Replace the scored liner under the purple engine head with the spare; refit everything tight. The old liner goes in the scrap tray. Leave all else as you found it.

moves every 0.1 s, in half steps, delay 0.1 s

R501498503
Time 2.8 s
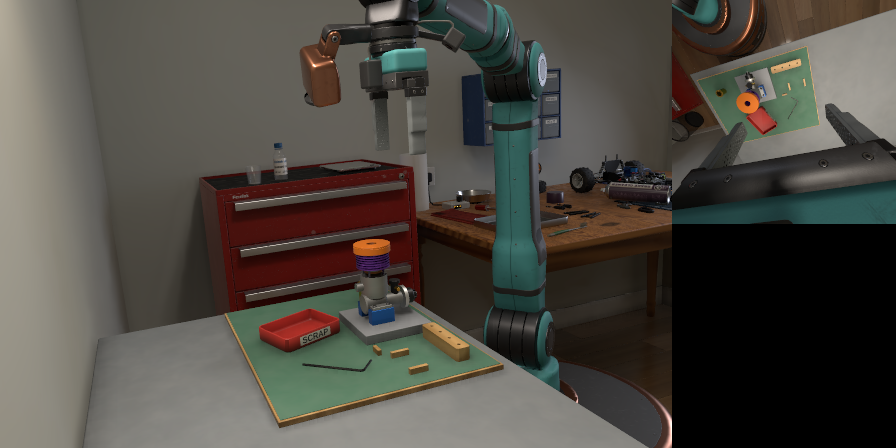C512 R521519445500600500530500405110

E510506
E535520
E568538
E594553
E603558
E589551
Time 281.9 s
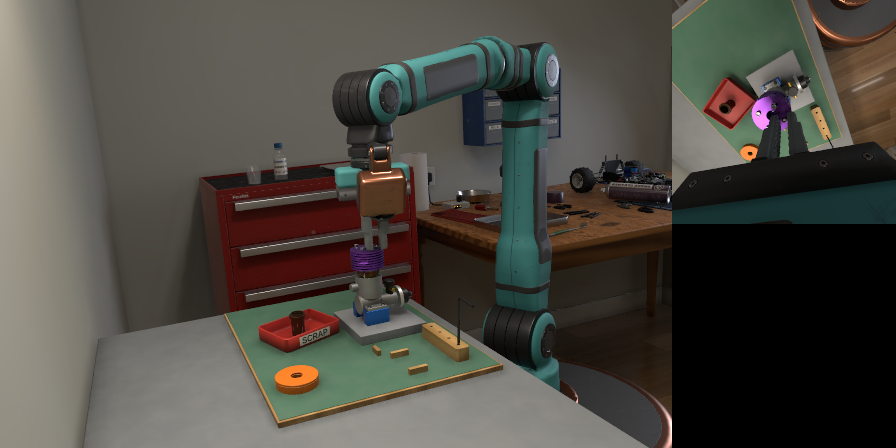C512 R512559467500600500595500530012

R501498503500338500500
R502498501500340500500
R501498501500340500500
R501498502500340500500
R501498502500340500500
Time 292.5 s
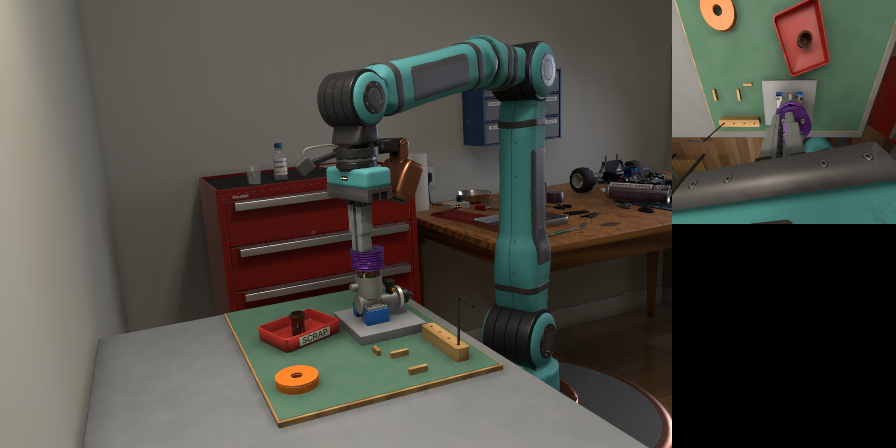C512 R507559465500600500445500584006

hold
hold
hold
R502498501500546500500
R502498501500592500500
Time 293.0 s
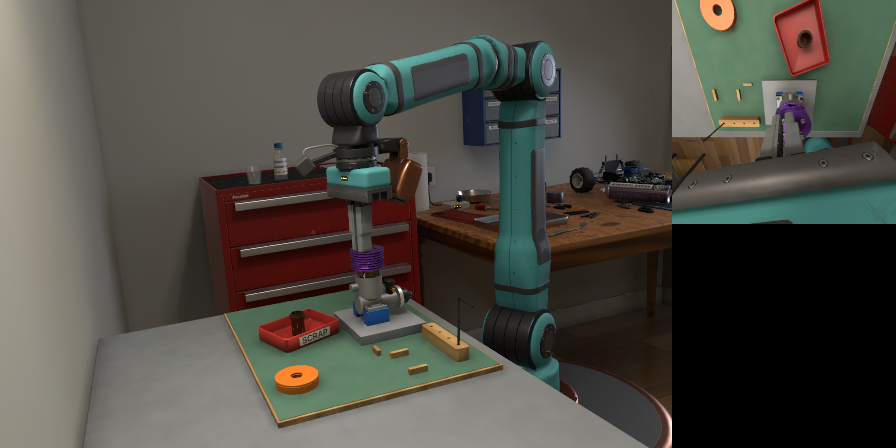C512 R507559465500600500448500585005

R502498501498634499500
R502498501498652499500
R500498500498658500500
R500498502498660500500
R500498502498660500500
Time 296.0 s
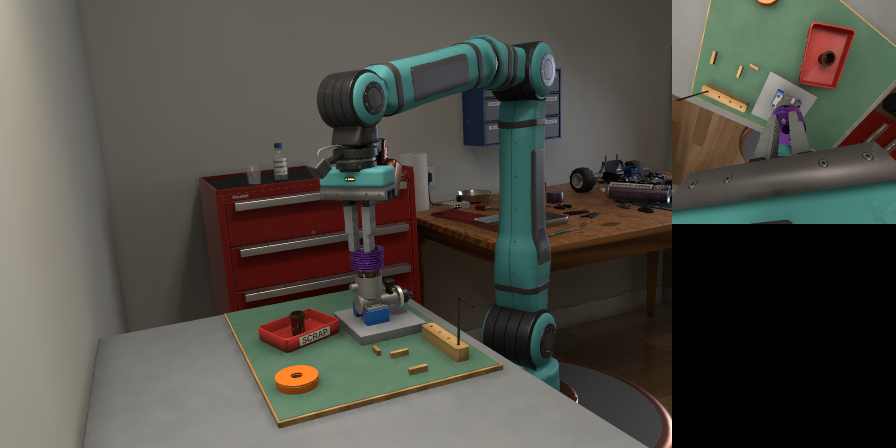C512 R506559465500600500411500546014

R503498501500372500500
R503498501500352500500
R502498502500342500500
R502498502500340500500
R502498502500340500500
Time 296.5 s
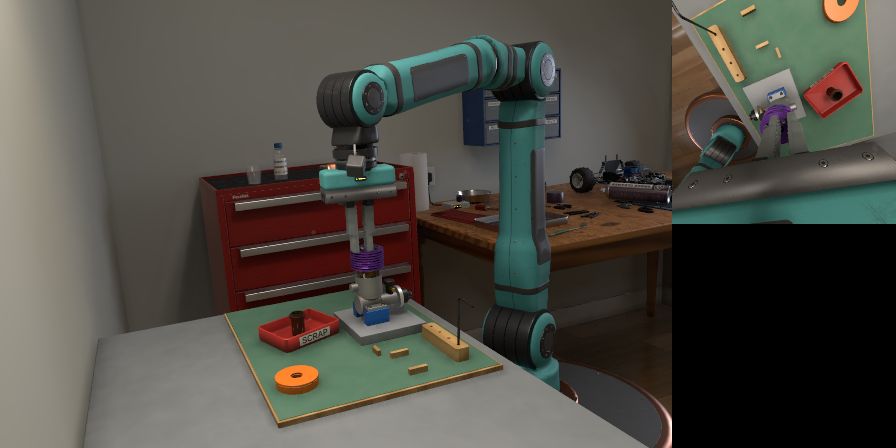C512 R506559465500600500408500460011

R501498503500340500500
R502496501500340500500
R501496501500340500500
R501498502498340501500
R501498502498340501500
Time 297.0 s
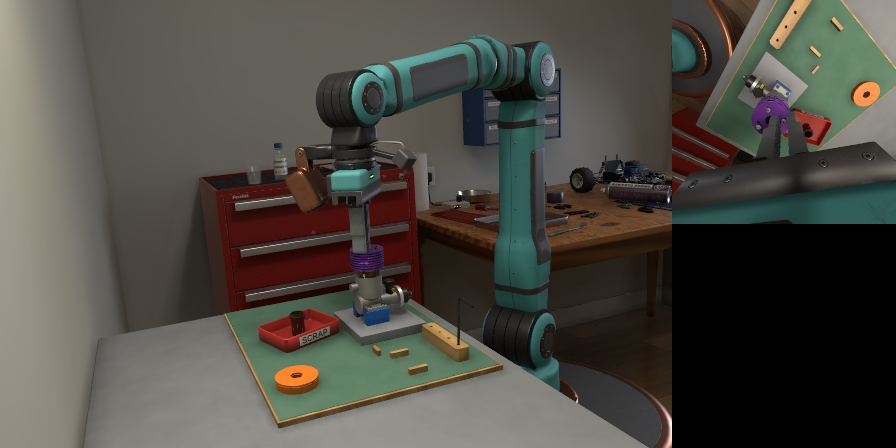C512 R506559465500600500488500401011

R502498502498338500500
R502498502500338500500
R501498502500338500500
R501498503500340500500
R502498501500340500500
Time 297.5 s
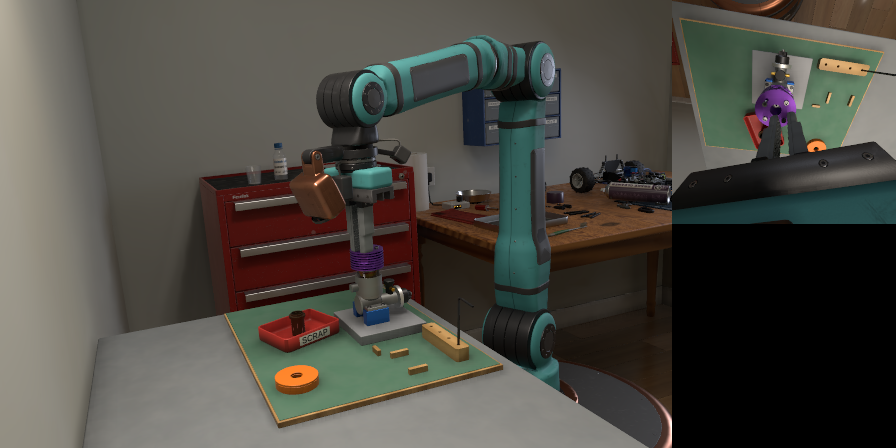C512 R506559465500600500580500440011

R501498502500340500500
R501496502500340500500
R500496502500340500500
R502498502500340500500
R502498502500340500500
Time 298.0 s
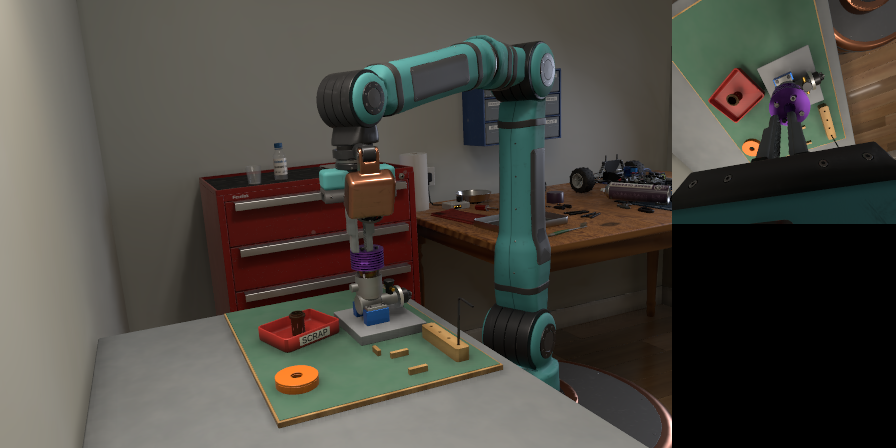C512 R506559465500600500592500538011

R501498503500340500500
R502498501500338500500
R501498501500338500500
R501498502500338500500
R501498502500340500500
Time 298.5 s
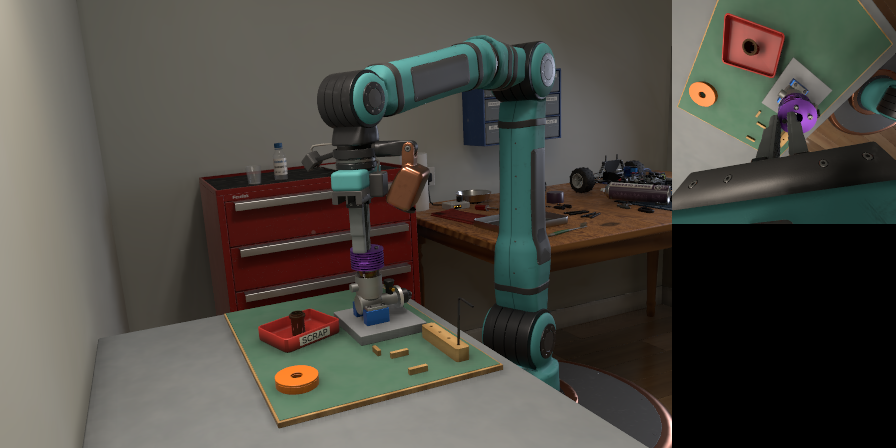C512 R506559465500600500513500599011

R502498502500348500500
R502498502500386500500
hold
hold
hold
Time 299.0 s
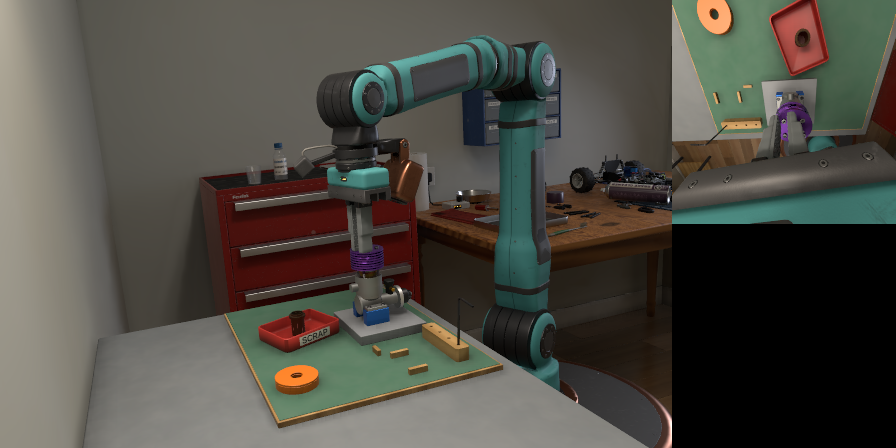C512 R506559465500600500447500585011

R502498501500496500500
hold
hold
hold
hold
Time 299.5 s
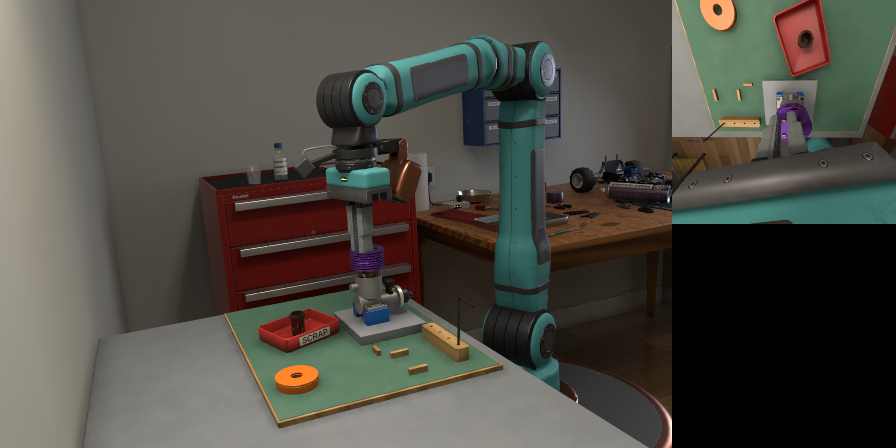C512 R506559465500600500445500584011

R501498503500546500489
R501496503500594500500
R501498503500634500500
R502498501500652500500
R502496500500658500500
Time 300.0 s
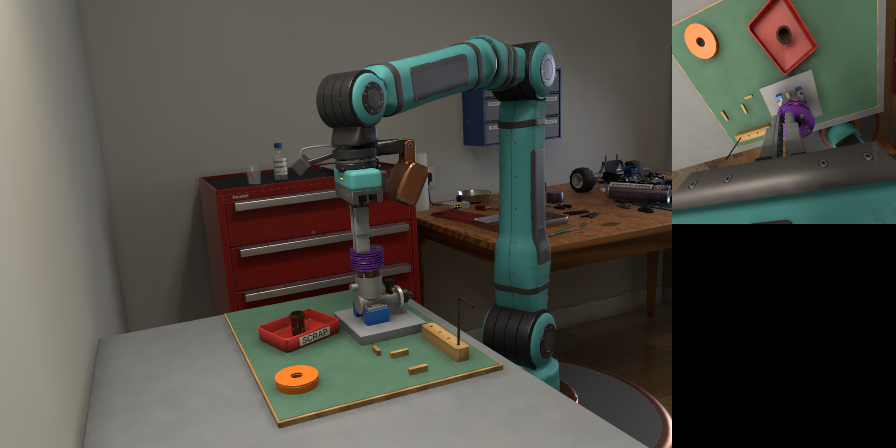C512 R506559465500600500496500600006

R502496502500660500500
R502496502500660500500
R503496501498660501500
R503496501498660501500
R501496501499660501500
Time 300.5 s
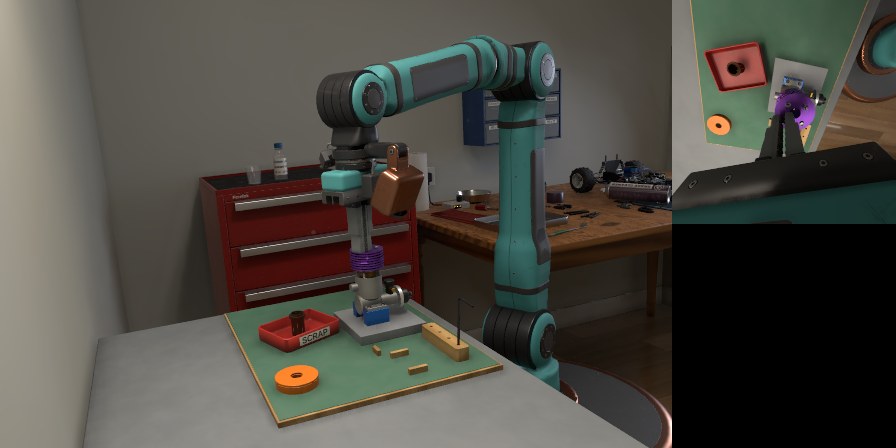C512 R506559465500600500584500554006

R502496501499660502500
R500496500498660499500
R500496500498660500500
R500496500498662500500
R500496500501662502500
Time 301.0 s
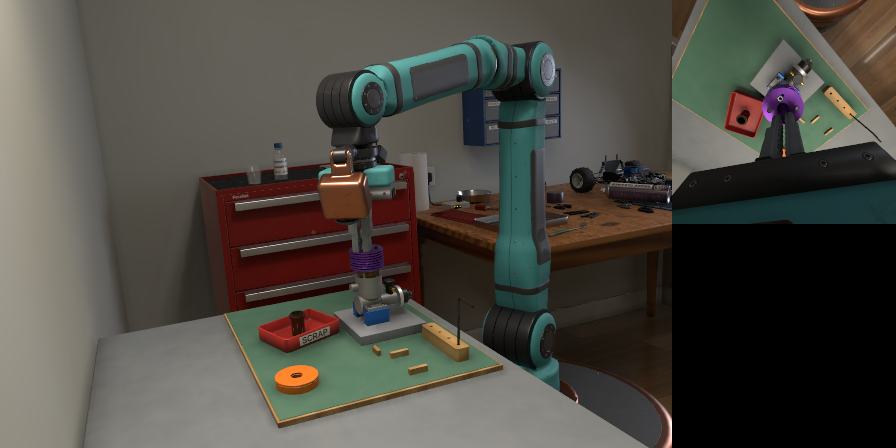C512 R507559465501600500589499455006

R500496500501662502500
R500496500501660502500
R500496500499660502500
R500496500499660502500
R500496500499660502500
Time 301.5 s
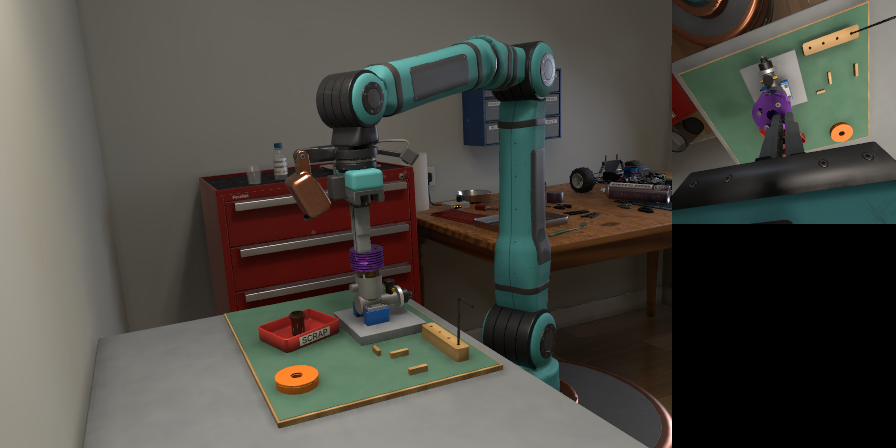C512 R507559465500600500506500400006

R500496502500660500500
R500496502500660500500
R501498502500662500500
R499496503500662500500
R500496503500662500500
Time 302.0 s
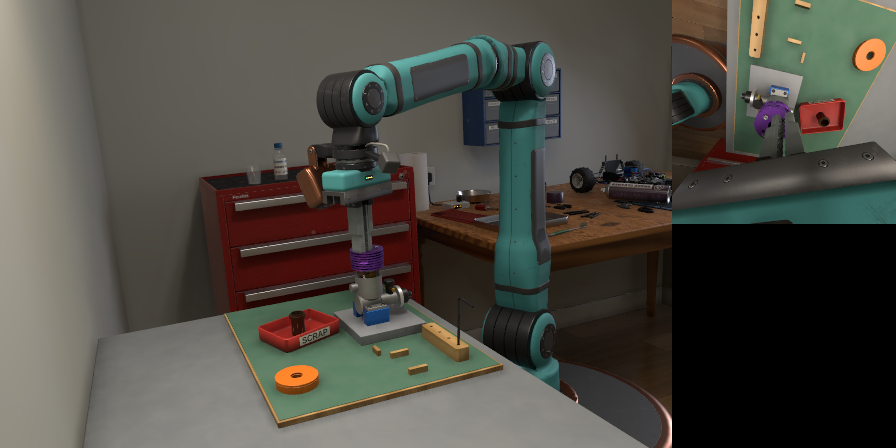C512 R507559465500600500417500444006

R501496503500660500500
R499496502500660500500
R500496502500652500500
R500496502500614500500
R500496502500562500510
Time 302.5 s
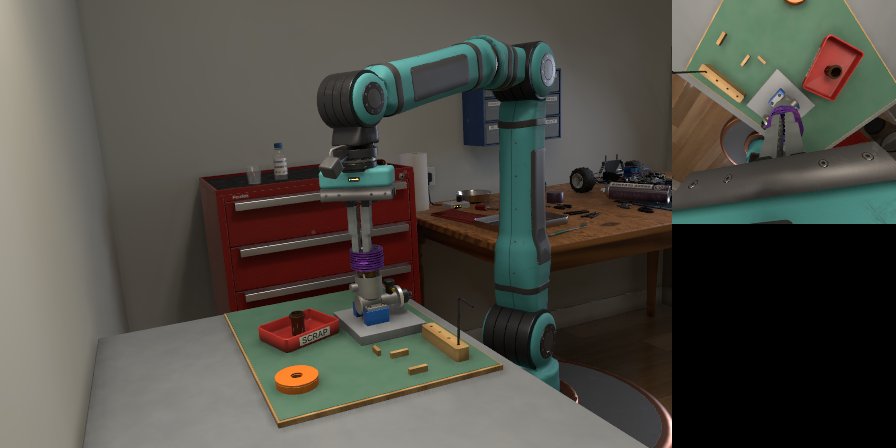C512 R507559465500600500408500539006

R501496502500486500506
R501496502500420500500
R501498502500374500500
R503498501500350500500
R502498502500342500500
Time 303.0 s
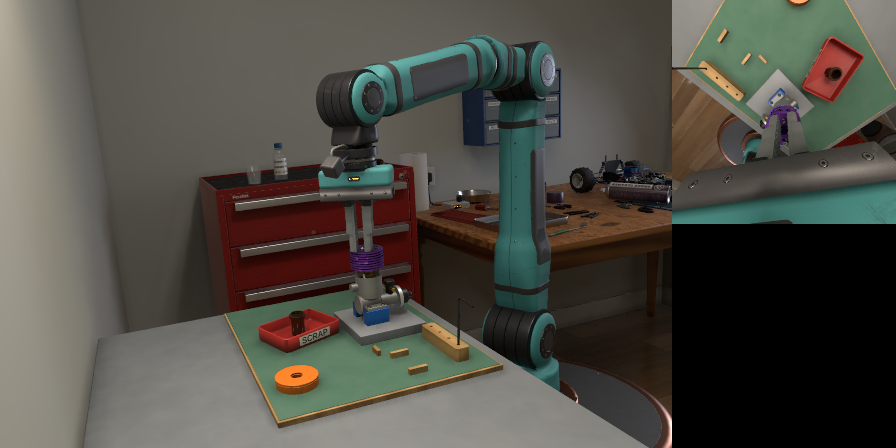C512 R506559465500600500400500500012

R502498502500340500500
R502498502500340500500
R501498503499340502500
R502498501499340502500
R503498503499340501500
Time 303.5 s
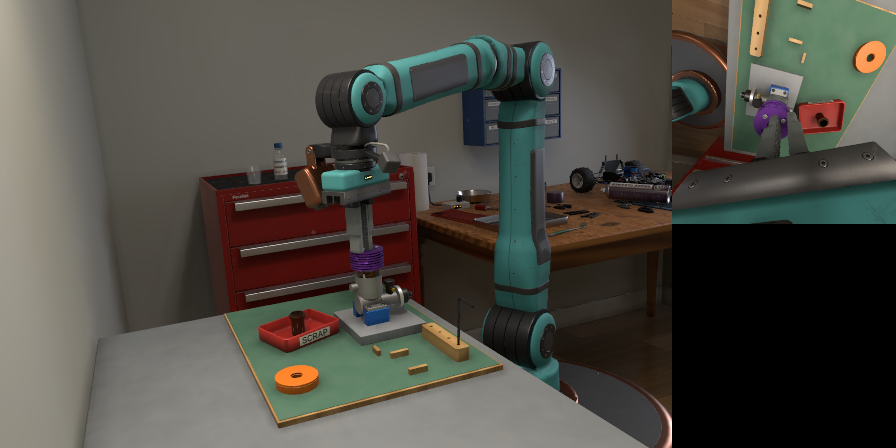C512 R506559465500600500449500414012

R501498502500340500500
R501498502500340500500
R500498502500338500500
R502498502500338500500
R503496503499338502500
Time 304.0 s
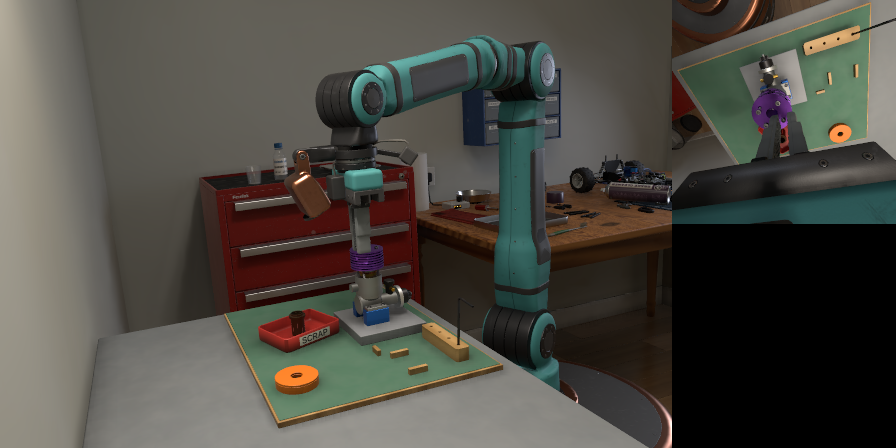C512 R506559465500600500549500413012

R503496502499340502500
R502496501500340500500
R501498502500340500500
R501498502500340500500
R500498502500340500500
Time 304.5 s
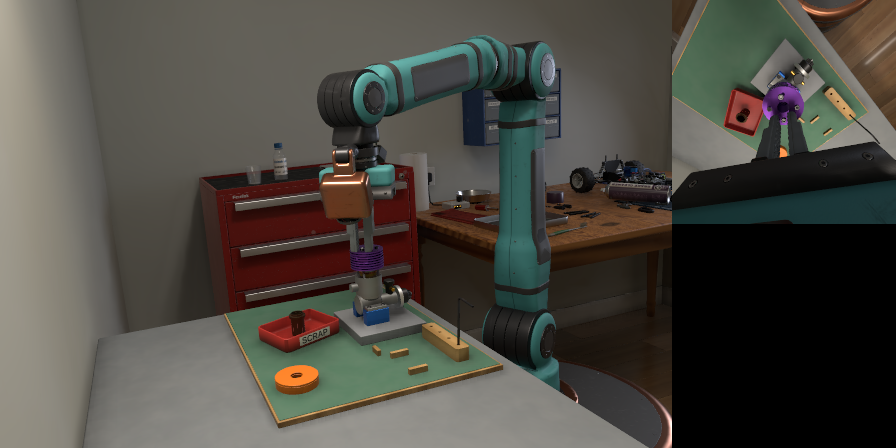C512 R507559465500600500600500498012

R502498502500340500500
R502498502500340500500
R501498503500340500500
R501498503500338500500
R501498501500338500500
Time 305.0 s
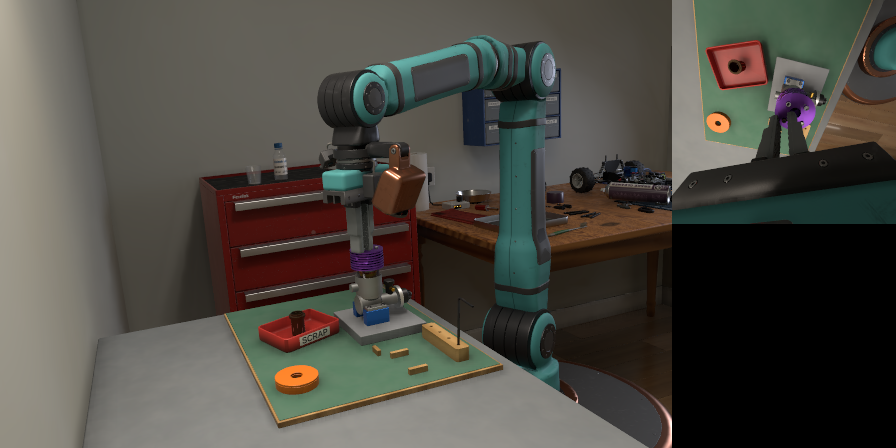C512 R507559465500600500553501585012

R501498502502338499500
R501498502502340499500
R500498502502348500500
R502498502500386500500
R502496501
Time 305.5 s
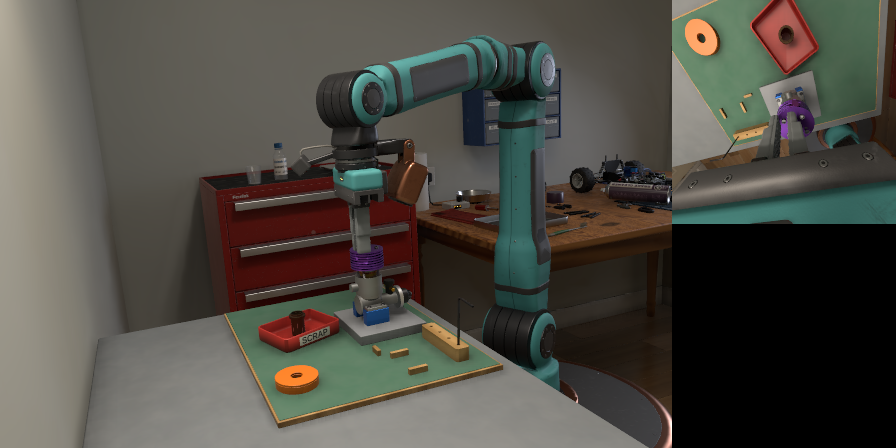C512 R506559465500600500457500590012

hold
hold
R502498501500496500500
hold
hold
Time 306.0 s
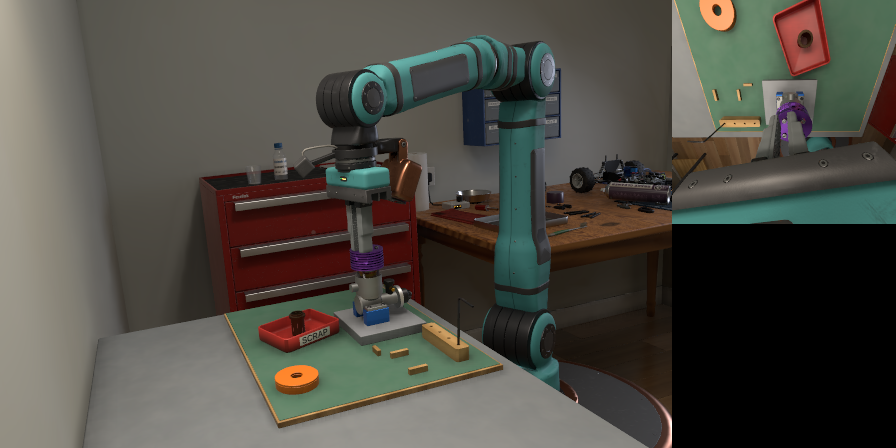C512 R506559465500600500445500584012

hold
R501498503500546500489
R501498503500594500500
R501498503500634500500
R502498501500652500500
R501498502500658500500
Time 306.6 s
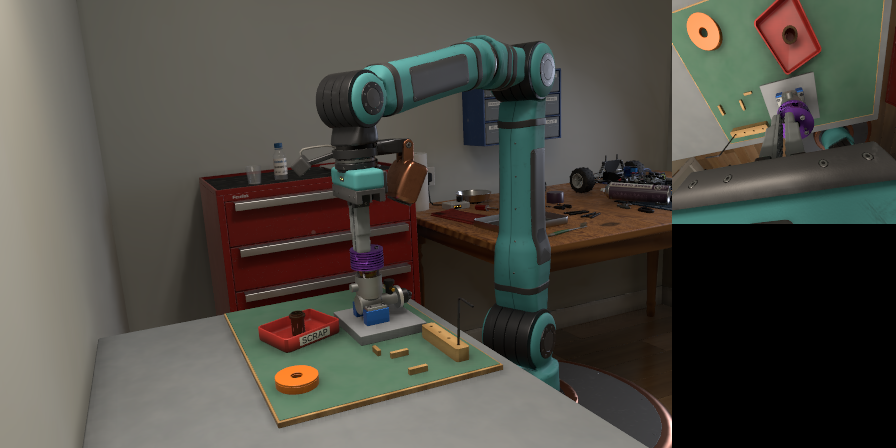C512 R506559465500600500486500599006

R502498502500660500500
R502498502500660500500
R503498501500660500500
R503498501498660501500
R501498501499660501500
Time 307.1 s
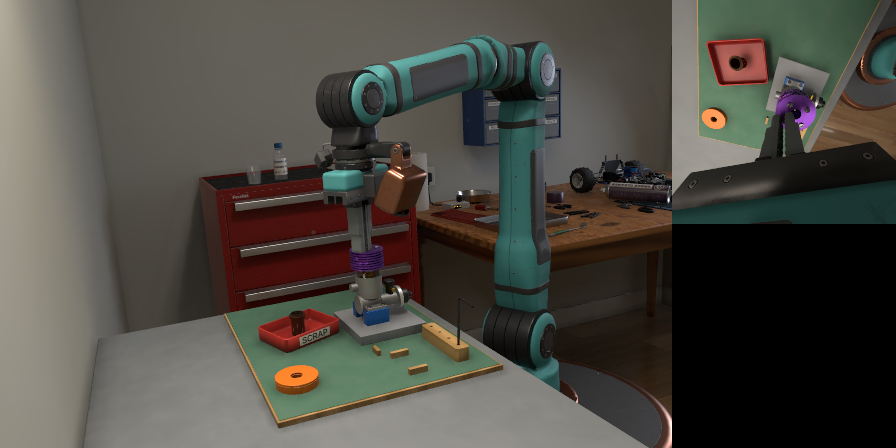C512 R506559465500600500578500563006

R502496501499660502500
R500496500500660500500
R500496500500660500500
R500496500500662500500
R500496500501662502500
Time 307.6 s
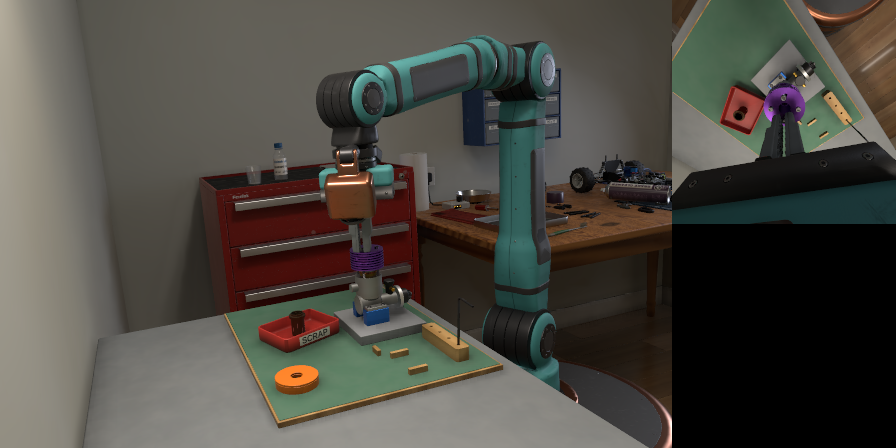C512 R507559465501600500594499465006

R500496500499662503500
R500496500500660503500
R500496500499660502500
R500496500499660502500
R500496500500660500500
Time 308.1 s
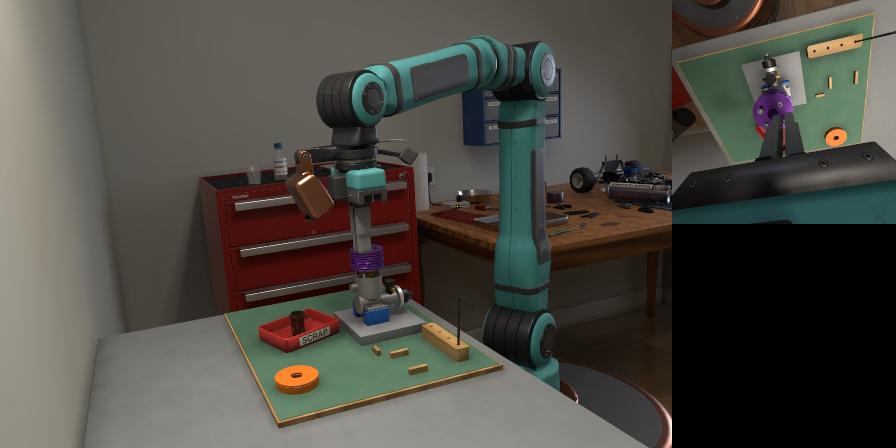C512 R507559465500600500516500401006

R500496502500660500500
R500496502500660500500
R501496502500660500500
R499496503500662500500
R500496503500662500500
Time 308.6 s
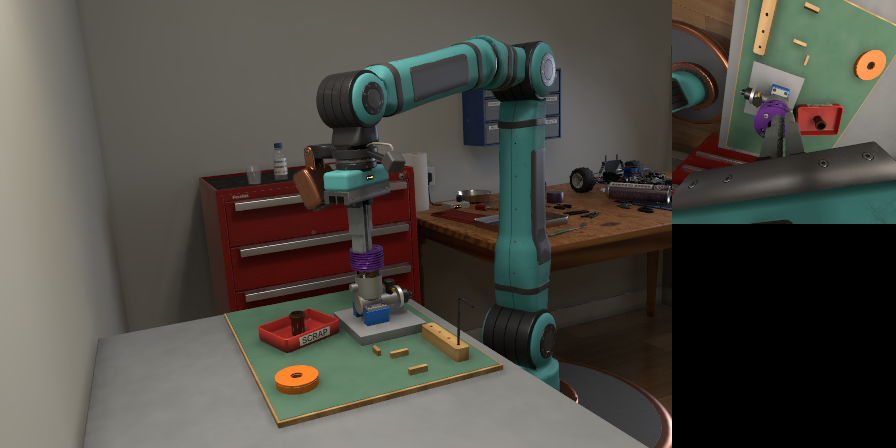C512 R507559465500600500423500436006

R501496503500662500500
R501496503500660500500
R500496502500652500500
R500496502500614500500
R500496502500562500510
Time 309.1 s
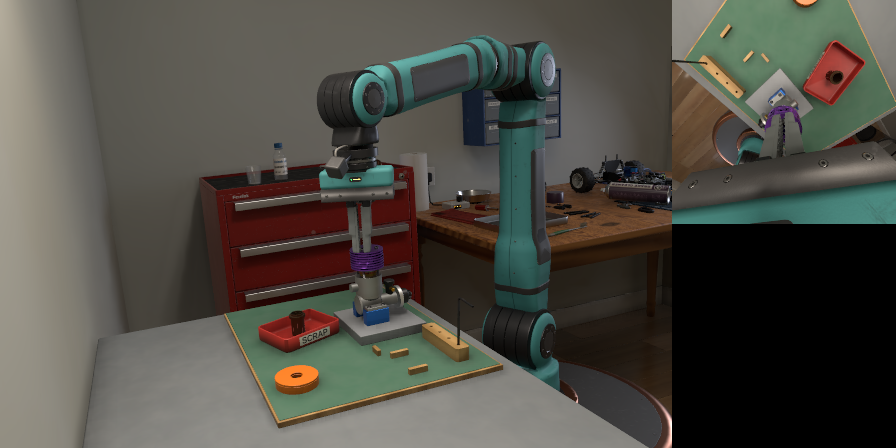C512 R507559465500600500405500532006

R501496502500486500506
R501496502500420500500
R501498502500374500500
R503498501500352500500
R502498502500344500500
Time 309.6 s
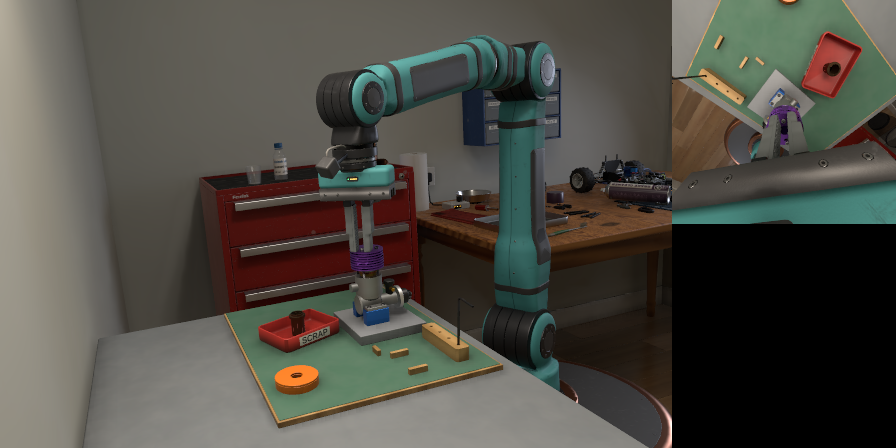C512 R506559465500600500401500510012

R502498502500340500500
R502498502500338500500
R501498503500338500500
R502498501499340502500
R501498501499340501500
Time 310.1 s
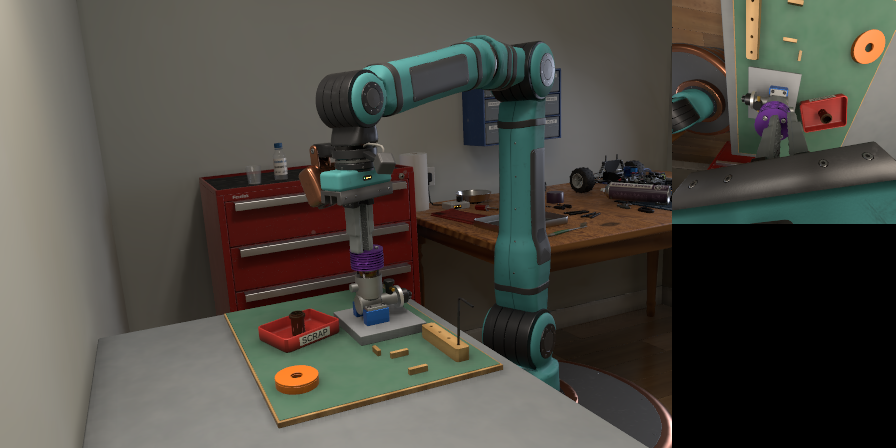C512 R506559465500600500441501420012

R502498503498340501500
R501496504500340500500
R502496502500340500500
R502496502500340500500
R502498501500338500500
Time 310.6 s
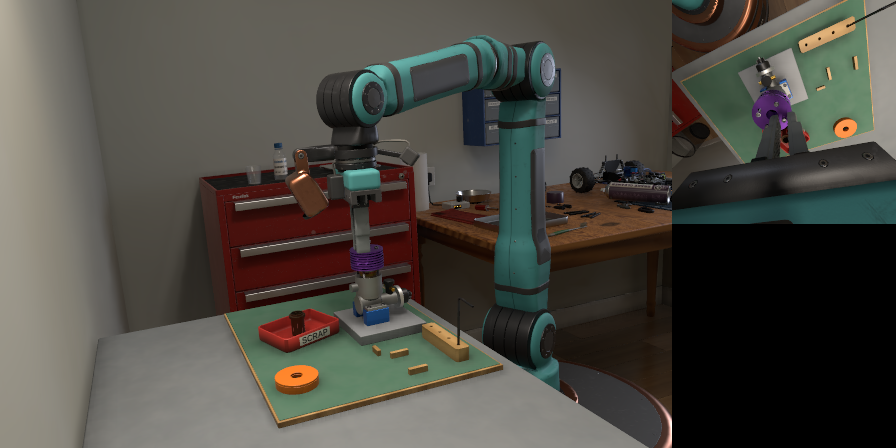C512 R506559465500600500539500408012

R501498503500338500500
R502498501500338500500
R501498502500340500500
R501498502500340500500
R500498502500340500500
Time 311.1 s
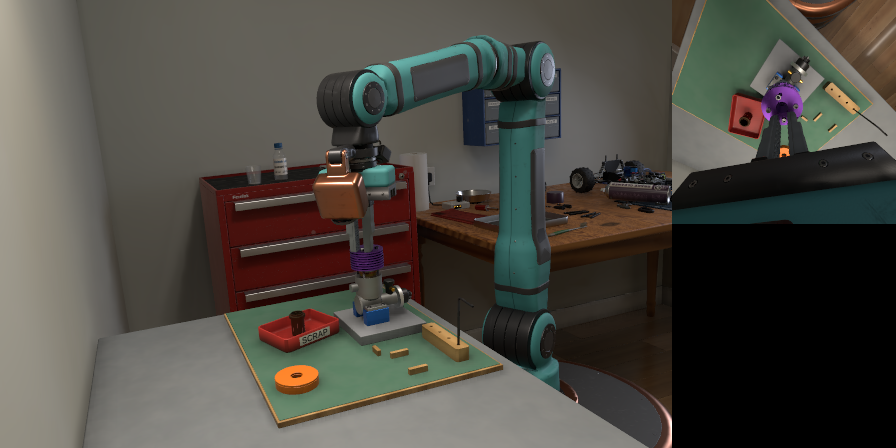C512 R507559465500600500599500487012

R502498502500340500500
R502498502500340500500
R501498503500340500500
R501498503500340500500
R501498501500340500500
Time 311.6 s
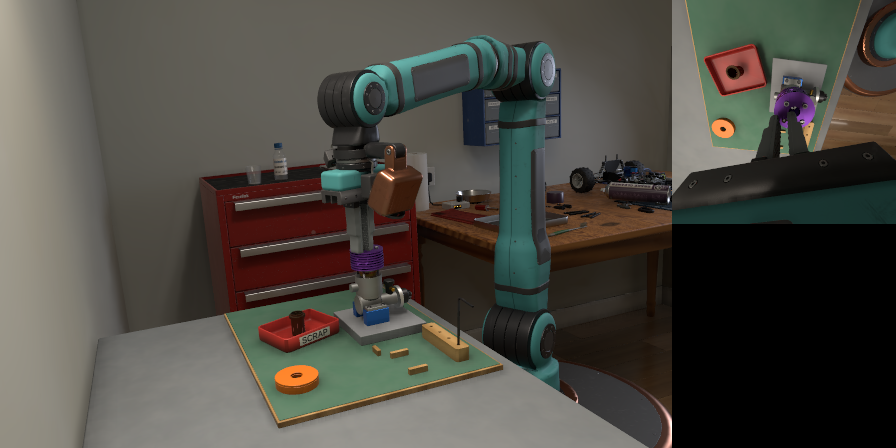C512 R506559465499600500561500579012

R501496502500340500500
R503496501502338499500
R502496502502346500500
R502498502500384500500
hold
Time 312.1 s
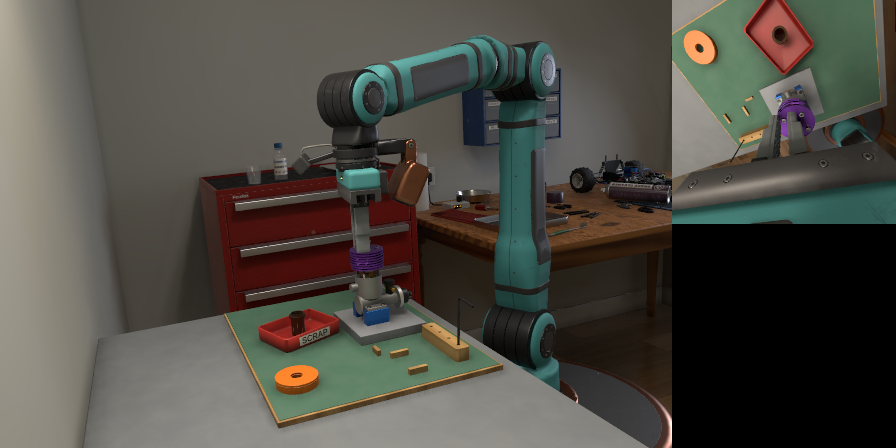C512 R507559465500600500464500593012

R501498503500470500500
hold
hold
R502498501
R502498501500508500489
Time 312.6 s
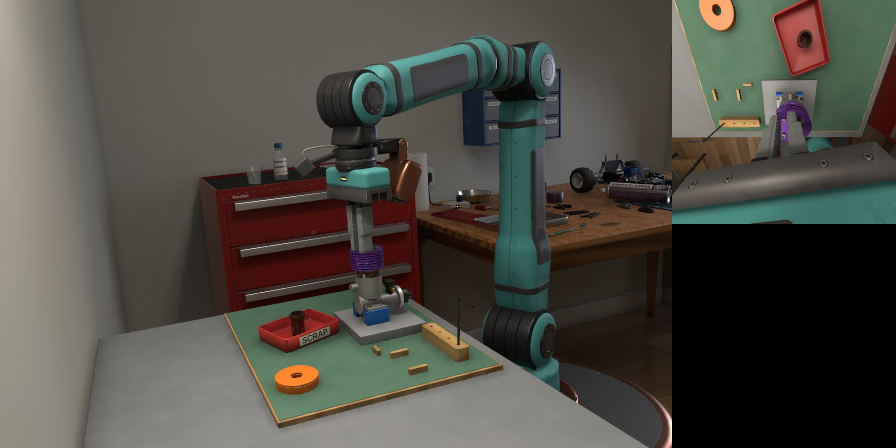C512 R506559465500600500445500584012

R502498501500546500500
R502498501500592500500
R502498501500630500500
R502498501500648500500
R501498502500656500500
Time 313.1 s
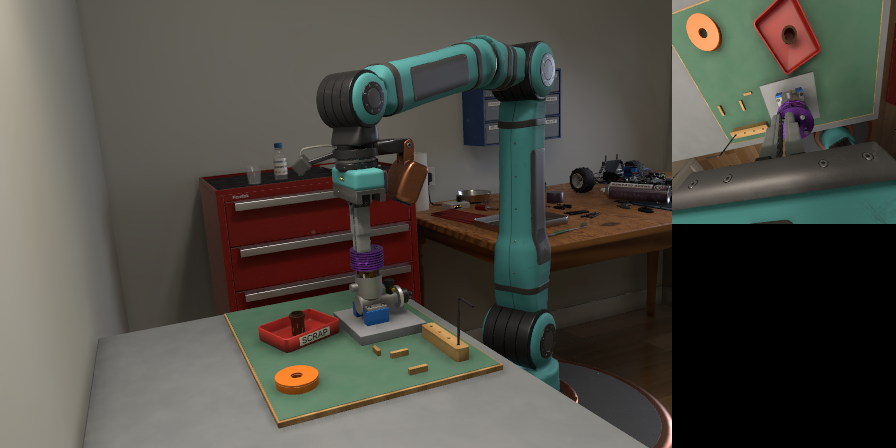C512 R506559465500600500487500599006

R502498502498658500500
R500498502498660500500
R501498502498660501500
R501498502498662501500
R501498501500662500500
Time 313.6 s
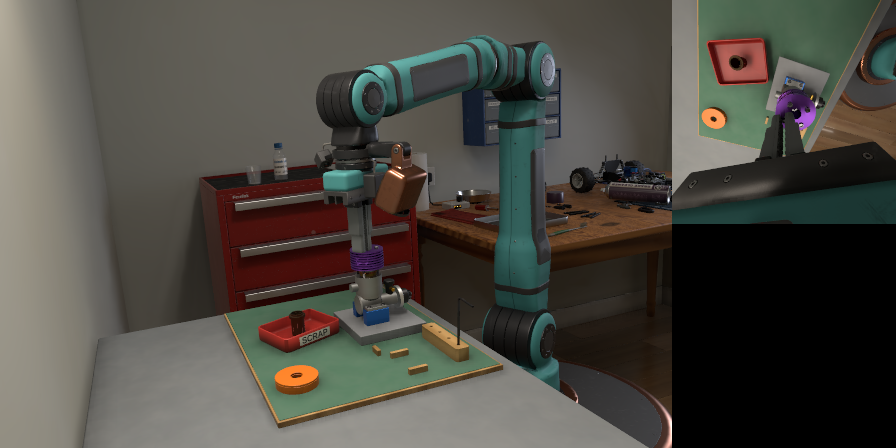C512 R507559465500600500578500563006

R502498501500660500500
R502498501500660500500
R502498500500660502500
R500498500500660502500
R500496500501660502500
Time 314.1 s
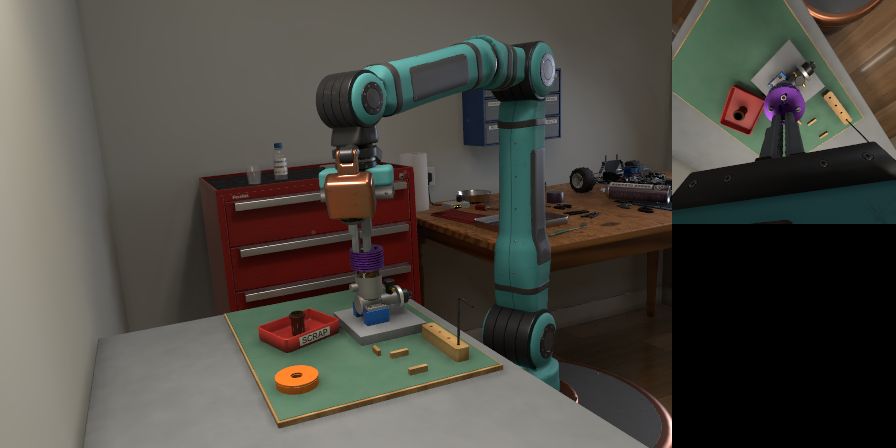C512 R507559465500600500593500464006

R501496502500660500500
R501496502498662501500
R502496501499662502500
R500496500499662502500
R499496502500660500500
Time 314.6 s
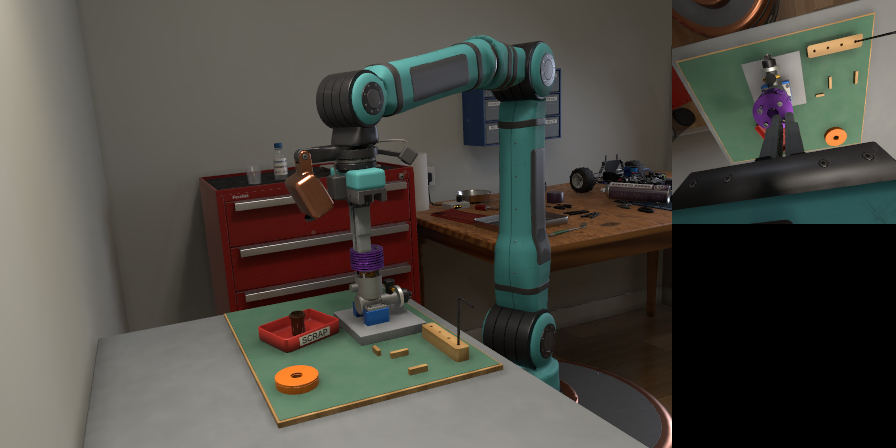C512 R507559465500600500516500401006

R500496502500660500500
R500496502500660500500
R501496502500660500500
R501496502500660500500
R501496501500660500500
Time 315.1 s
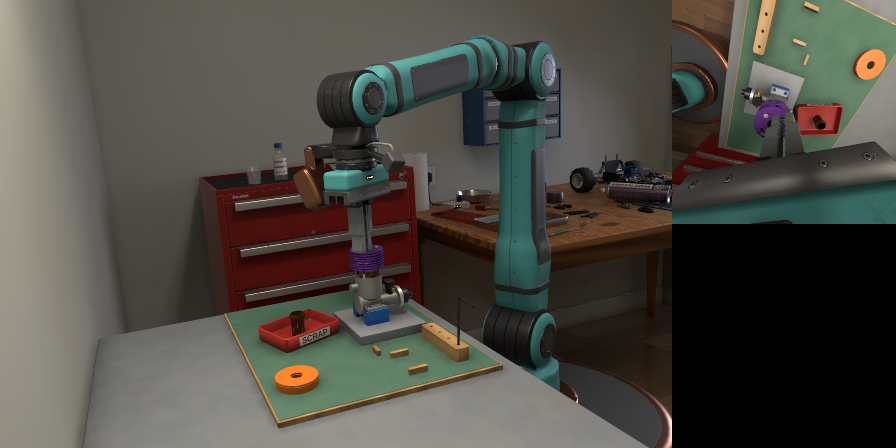C512 R507559465500600500423500436006

R502496501500660500500
R501496503500662500500
R502496502500654500500
R500496502500614500500
R500496502500570498500
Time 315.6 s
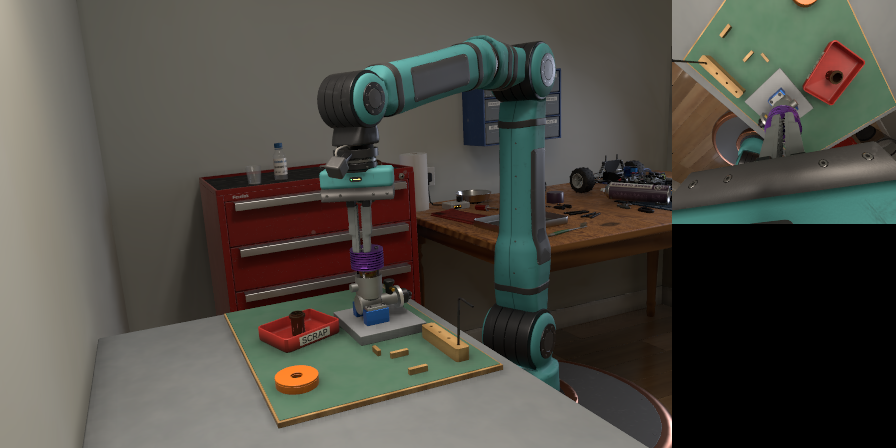C512 R507559465500600500405500533006

hold
hold
hold
hold
hold
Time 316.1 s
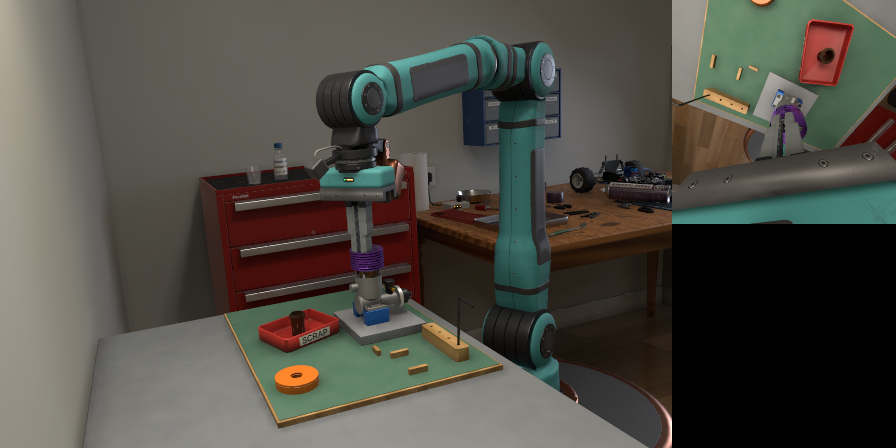C512 R507559465500600500414500552006

R501496502500500500510
R501496502500500500506
hold
hold
R501494502
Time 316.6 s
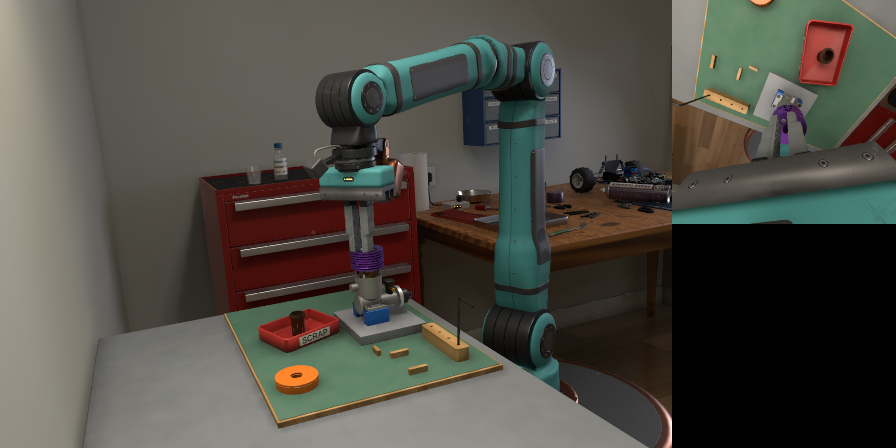C512 R506559465500600500414500552012

R501474502
R503454505
R510446520498498501500
R517456536
R520482549
R520508549500498500500
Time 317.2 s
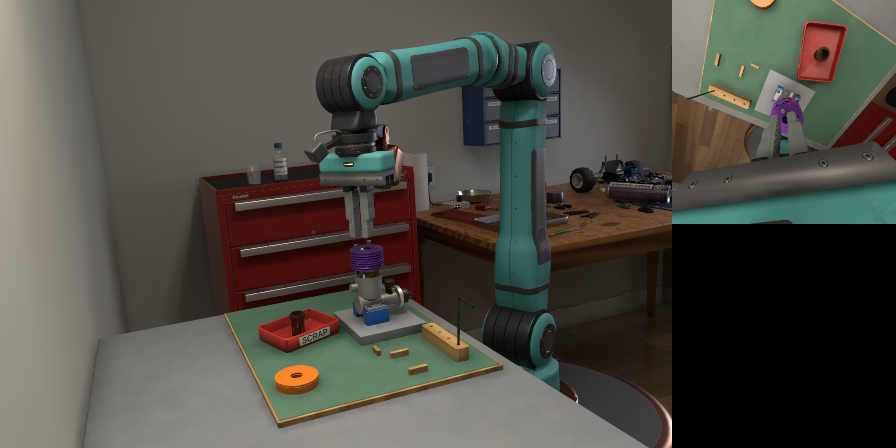C512 R508552467500600499414500551012

R514516536
hold
hold
hold
hold
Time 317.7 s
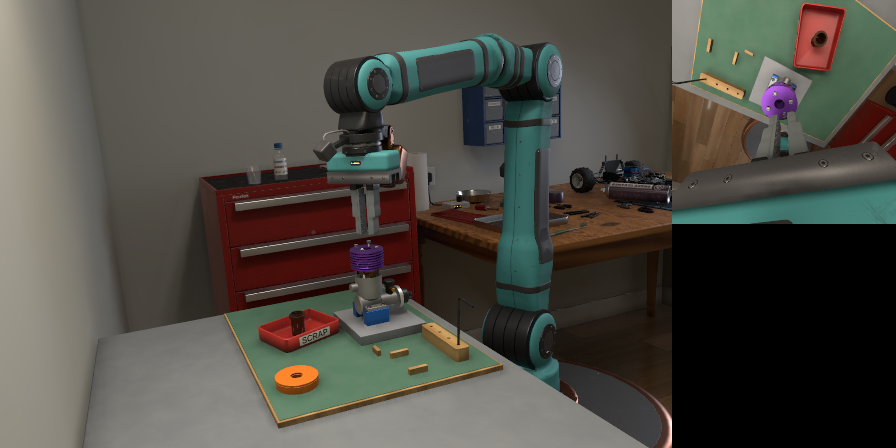C512 R510554473500600500414500550012

R502500503
R501508502
R501516502
R502522499
R502524499
hold
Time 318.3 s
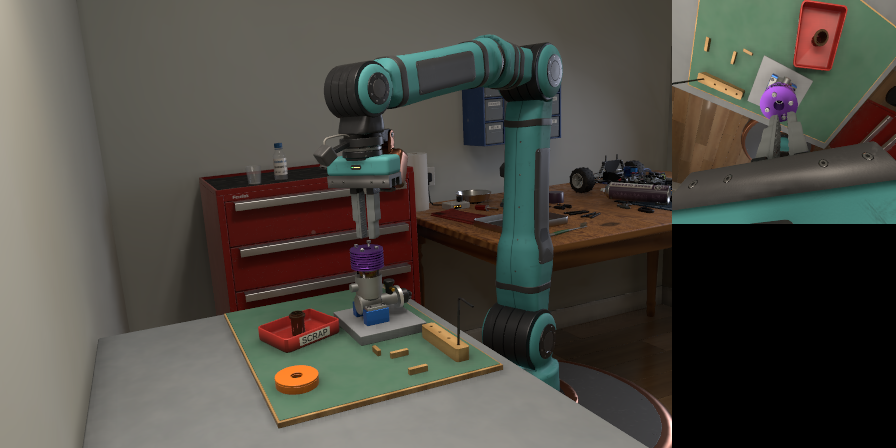C512 R510557473500600500414500550012

R501508502
hold
hold
R501500502501500502489
hold
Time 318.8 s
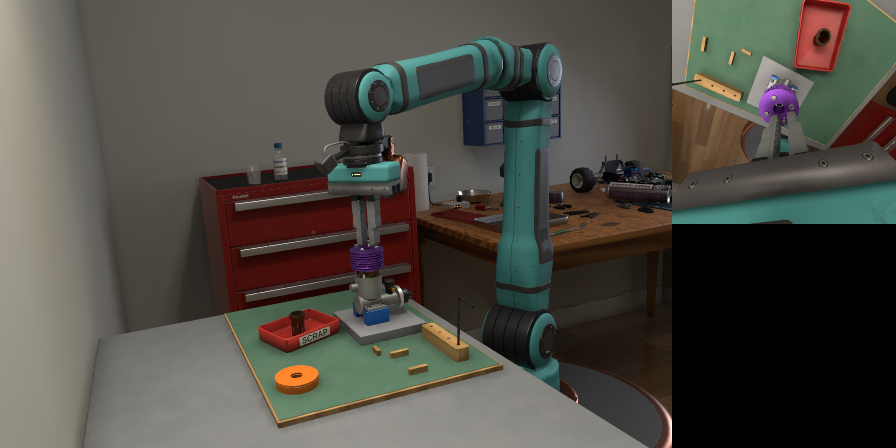C512 R510558472500600500414500550012

hold
R503498501500500500500
hold
hold
R503498501500454500500
R501498502500408500500
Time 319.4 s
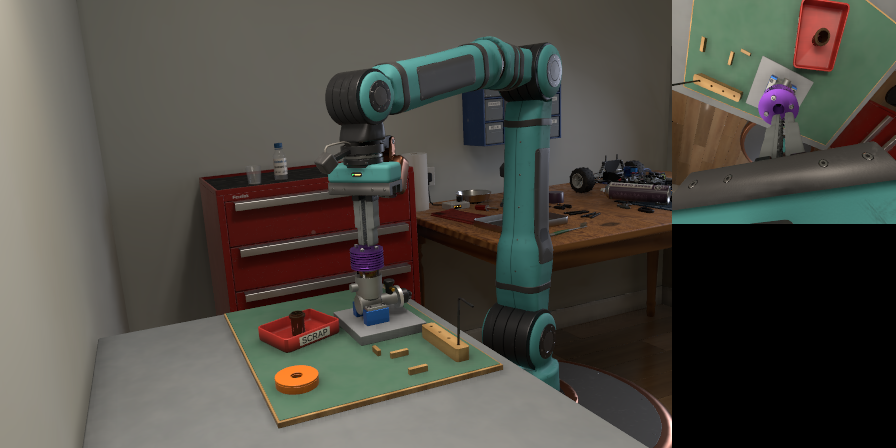C512 R510558472500600500412500548006

R501496502500366500500
R501494502500350500500
R502494502500344500500
R502492502500342500500
R502492502500342500500
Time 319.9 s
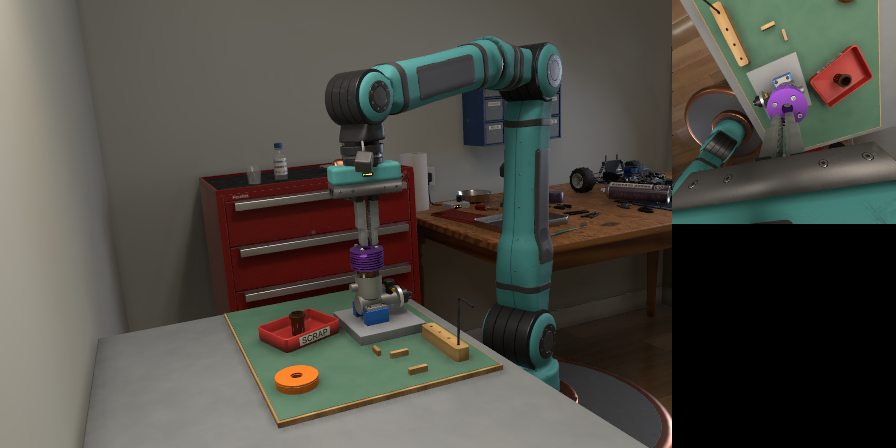C512 R510559472500600500409500460006

R501490503500340500500
R502488501499340502500
R501488501499340501500
R501486502498340501500
R500486500500340500500
